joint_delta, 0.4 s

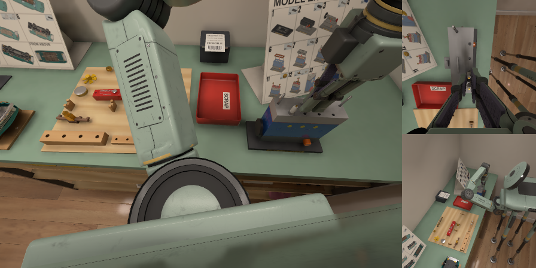R joints -15 118 56 118 49 102 -15, 401 -272 195, 0 0 -100, -98 19 0, 8. Torso joints 558. Base. Head -8 61. Camera 221 -9 450, 48 -7 -88, -15 -99 0

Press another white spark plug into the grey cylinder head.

R499496505510505493497492 B500500500
